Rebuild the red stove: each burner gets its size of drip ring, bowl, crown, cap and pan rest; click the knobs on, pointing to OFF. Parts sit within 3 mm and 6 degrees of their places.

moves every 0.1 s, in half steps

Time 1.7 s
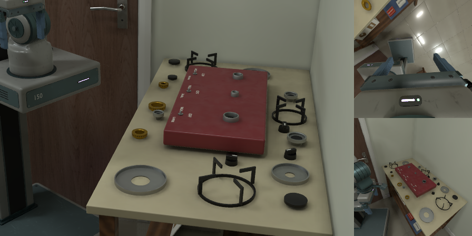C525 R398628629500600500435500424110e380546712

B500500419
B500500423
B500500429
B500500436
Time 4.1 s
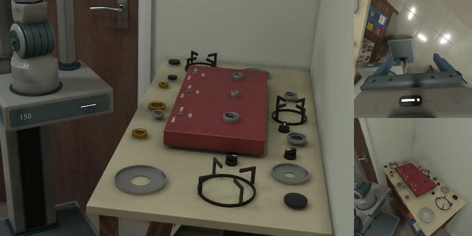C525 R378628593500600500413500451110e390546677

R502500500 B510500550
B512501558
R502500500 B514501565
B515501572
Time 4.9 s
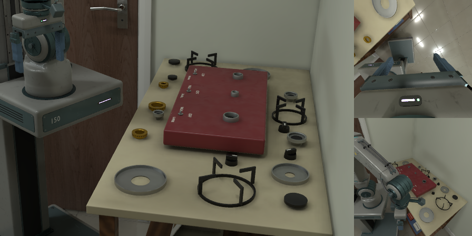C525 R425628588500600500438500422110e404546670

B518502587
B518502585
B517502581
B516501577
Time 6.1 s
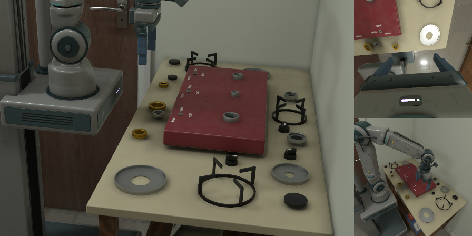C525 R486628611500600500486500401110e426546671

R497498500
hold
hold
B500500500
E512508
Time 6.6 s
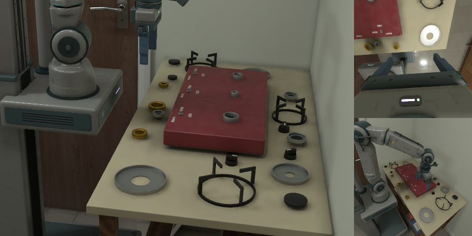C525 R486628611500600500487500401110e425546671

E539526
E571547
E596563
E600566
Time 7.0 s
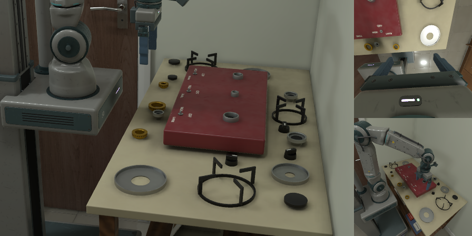C525 R486628611500600500487500401110e425546671

E582554
hold
hold
hold
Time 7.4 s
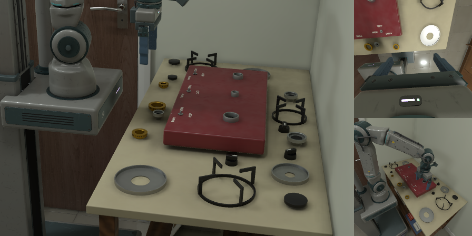C525 R486628611500600500487500401110e425546671

hold
hold
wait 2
R500514496500500500460
R499530492500500500460
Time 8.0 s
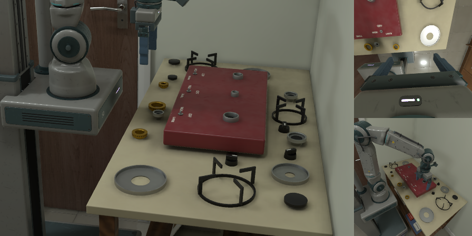C525 R486628611500600500487500401098e426546671

R499552488500500500460
R500568486500500500460
R498586482500500500460
R500596480500502500487
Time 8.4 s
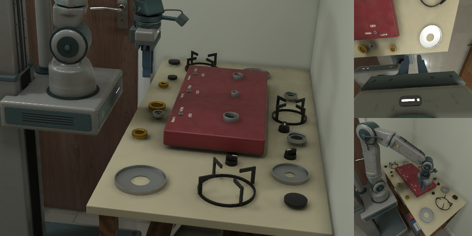C525 R486642608500600501487501401021e436547670

R500602478
R500604478
R498604478
R498604478
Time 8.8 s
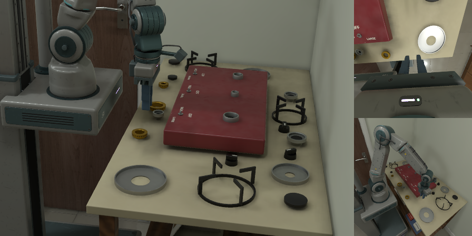C525 R486663604500600501486501401019e455551666

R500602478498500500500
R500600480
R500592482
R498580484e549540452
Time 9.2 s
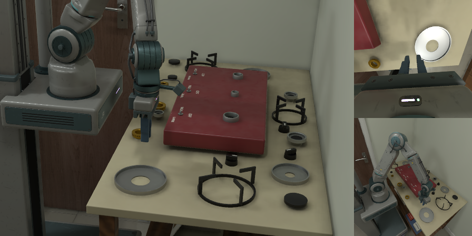C525 R486684599500600500486500401019e469560655

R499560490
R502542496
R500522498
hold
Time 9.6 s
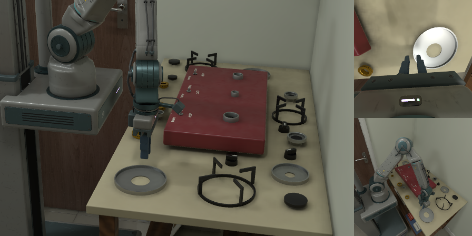C525 R486694598500600500486500401019e475565649

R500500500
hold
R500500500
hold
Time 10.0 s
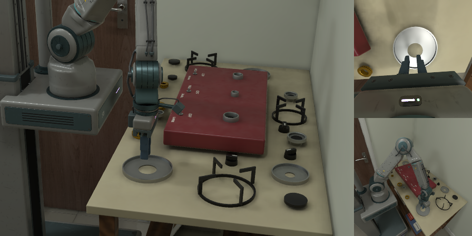C525 R486694598500600500486500401019e475565649

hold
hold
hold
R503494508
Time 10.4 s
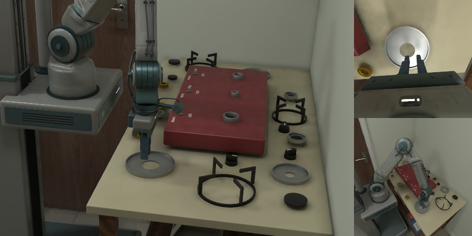C525 R486694598500600500486500401019e475565649

R506490519
R510488537
R514490551
R516492557
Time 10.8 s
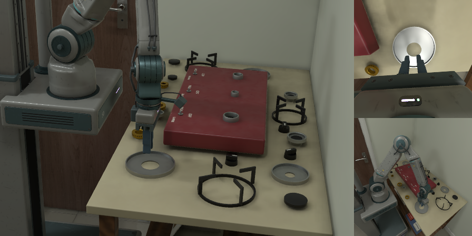C525 R487692603500600500486500401019e473562655

R516498555
R512508539
R506518519
R503516506
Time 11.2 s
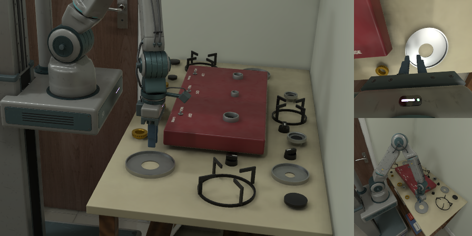C525 R490693613500600500486500401019e474561659

hold
hold
hold
hold
R498498502500496500500
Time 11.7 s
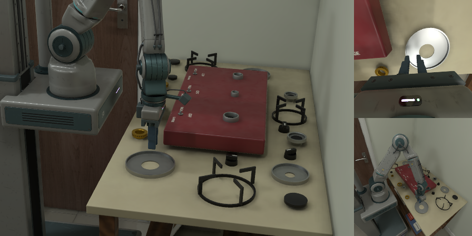C525 R490694613500600500486500401019e474562658

R497498506500492500500
R493496513500484500500
R492496517500478500500
R490498519500476500500
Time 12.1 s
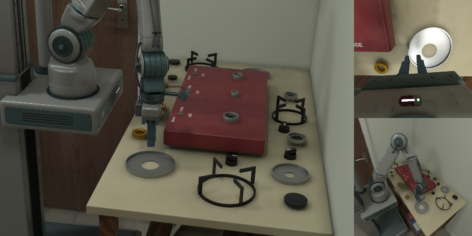C525 R489694616500600500498500400019e472560659

R490500519500476500500
R492502515500480500500
R493504509500486500500
R496506504
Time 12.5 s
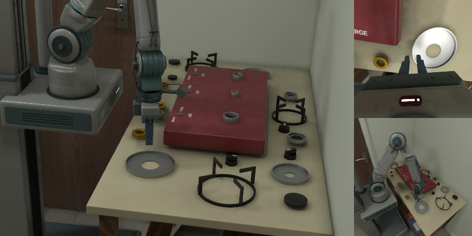C525 R487694618500600500511500401019e469559659

R500504502500498500500
hold
hold
hold
R500514498
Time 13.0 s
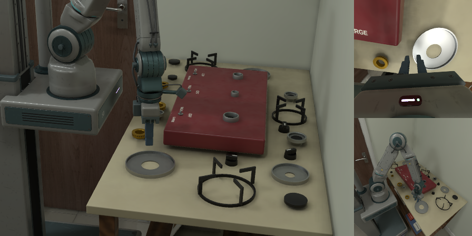C525 R487695619500600500511500401019e470559658

R500530500e522518481
R500540500e525524475
R500538500
R500524500
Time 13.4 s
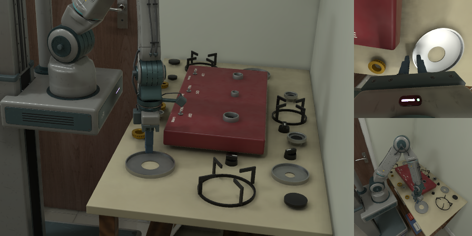C525 R487702619500600500511500401019e474563654

R500510500
hold
R500500500
R500500498500500500481
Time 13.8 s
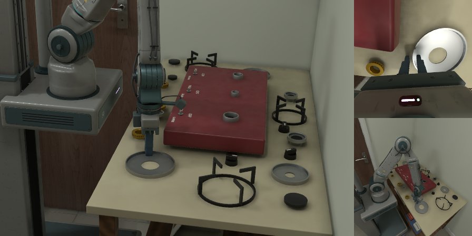C525 R487703619500600500511500401019e474564652

hold
hold
hold
R500498500
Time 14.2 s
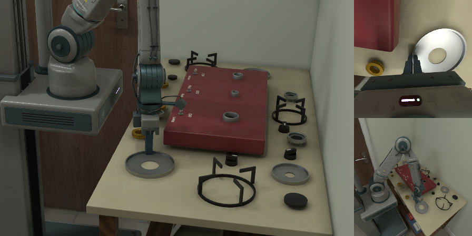C525 R487703618500600500511500401003e474564652

R500486500
R500468500
R500442502
R502426504
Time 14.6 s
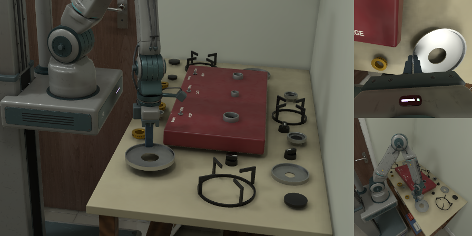C525 R487695619500600500511500401003e471561657

R522422518
R542428536
R564444553
R575460562
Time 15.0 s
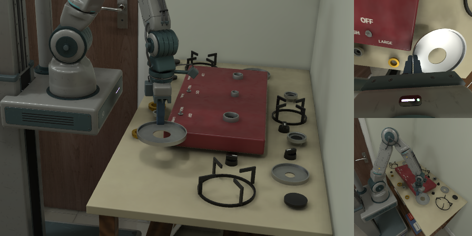C525 R497681627500600500511500401003e463554670

R582472567
R584476569
R584478571
R584482571e519510542
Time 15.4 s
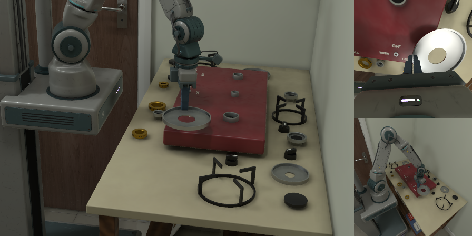C525 R514676642499600500511500401003e465555678

R584484571e525514542
R584486571e527516539
R584488571e530518537
R582494569e532522537
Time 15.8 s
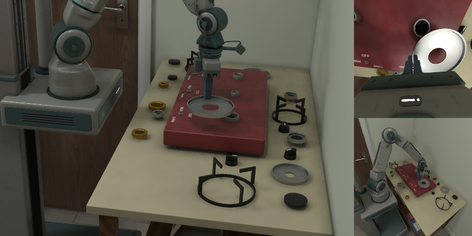C525 R531674657499600500511500401003e470558687

R576500566e536524534
R564508555e533526528
R544518535e528522519
R522526518e523518510
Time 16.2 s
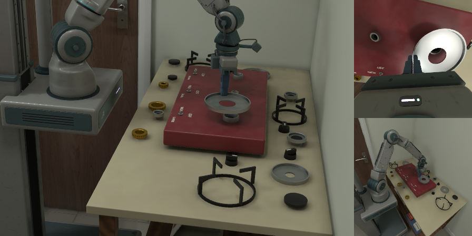C525 R542676667499600500511500401003e477563693

R506518503e512508503
Re504502502
hold
R500500500
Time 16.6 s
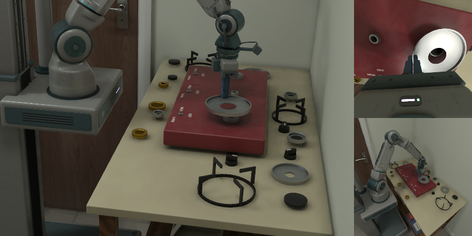C525 R542678667500600500511500401003e479564693

hold
hold
hold
R504508496
R509518493
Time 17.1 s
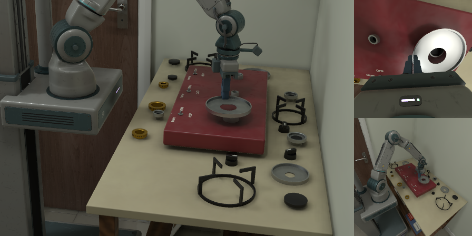C525 R543679667499600500511500401003e480565693

R513524491
R511526493
R506524495500500498500
R502522498
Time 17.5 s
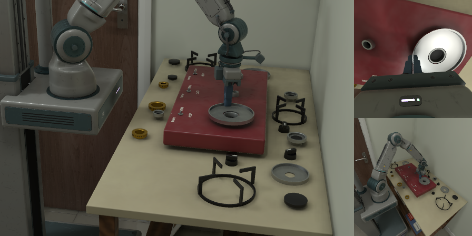C525 R545685665500600500511500401003e484568692

R500520498
R500518498
R500510500
hold
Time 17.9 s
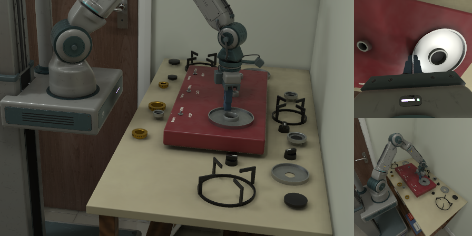C525 R545687665500600500511500401003e486569692

hold
R500502500500500500514
hold
hold
hold
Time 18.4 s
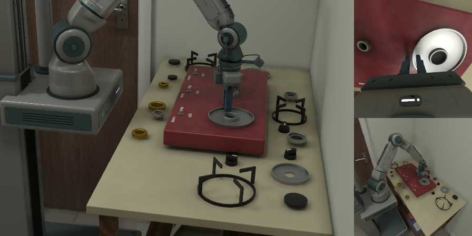C525 R545687665500600500511500401017e486569692

R500494500
R502480498
R508466485500500500503
R522456465
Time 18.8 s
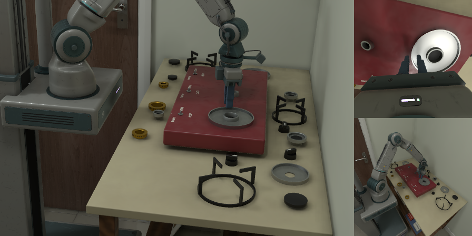C525 R546683664500600500511500401020e484568691

R536460440
R550470422
R556484409e544536461
R558494405
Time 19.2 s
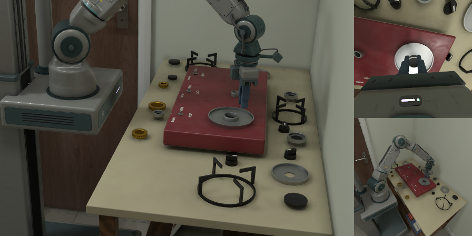C525 R557677647500600500511500401020e490572685

R558502405
R558506405
R558512405
R558518407
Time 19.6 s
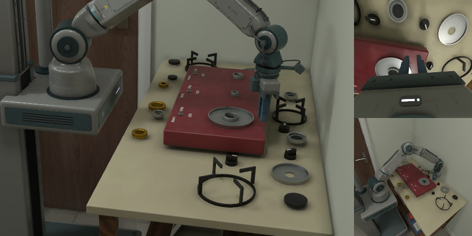C525 R569679628500600500511500401020e500583673

R558526407
R556532409
R551540418
R543548433
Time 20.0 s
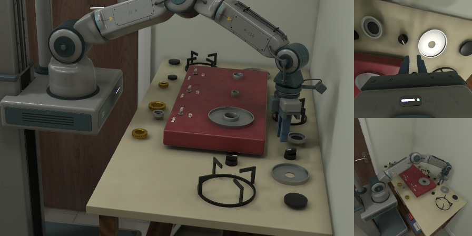C525 R580686611499600500512500401020e508601658

R529550455
R516546478
R505530493
R502514500
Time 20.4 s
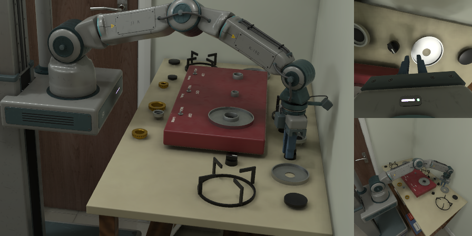C525 R583694606500600500512500401020e511612651

R500504500
hold
hold
hold
R498514504
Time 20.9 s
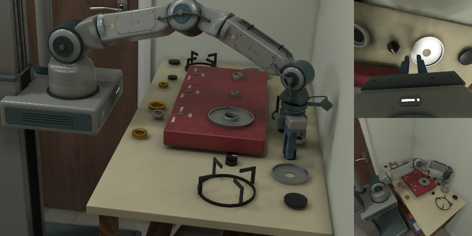C525 R583694606500600500512500401020e511612651

R495530509
R495542507
R498538502e509520507
R500526500e507518505
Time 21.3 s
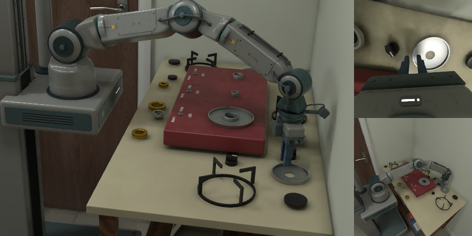C525 R582702607500600500511500401020e512615652

hold
R500502498
hold
R500500500500500500480
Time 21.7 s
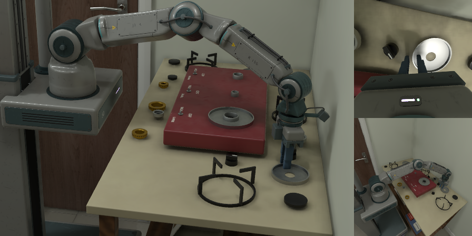C525 R582703607500600500511500401020e513616652

hold
hold
hold
R500492500
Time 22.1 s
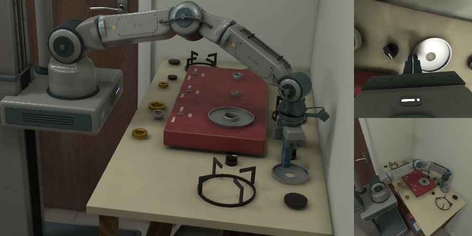C525 R582703607500600500512500401003e513616652

R498476500
R497452508
R492432521
R489420542
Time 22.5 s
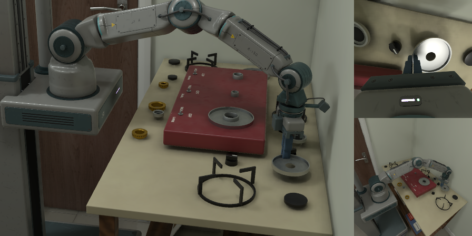C525 R582695609500600500511500401003e511609654

R481420564
R473428583
R468442596
R469454602
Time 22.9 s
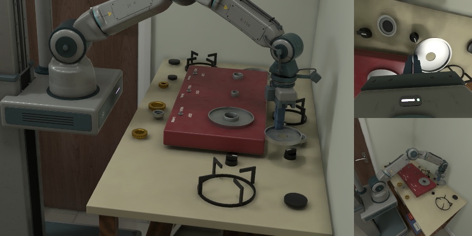C525 R577680625501600500511500401003e505592667

R468464606e464438576
R468470608e462444575
R466476610e460450571
R466480608
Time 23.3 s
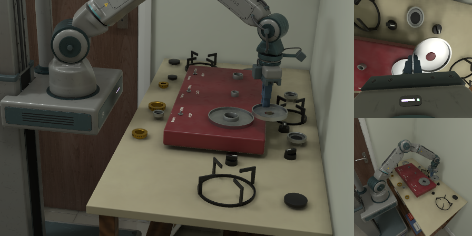C525 R570674647500600500511500401003e497580682

R466486608
R466488610
R466494610
R466496610
